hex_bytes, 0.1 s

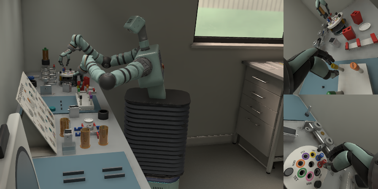R -522 568 2230, 0 100 0, -89 0 -45, 16, tips 12 25 104, 20 54 105, 6 54 105. L -367 620 1925, 0 100 0, 82 0 -57, 26, tips 12 -20 104, 20 -58 105, 6 -58 105. Base. Camera 713, 2 32 95, 100 -6 0

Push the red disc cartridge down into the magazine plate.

80180380D8028008CBBE6800800800800800800800800800800800800800800800AB9800800800800800800800800800800800800
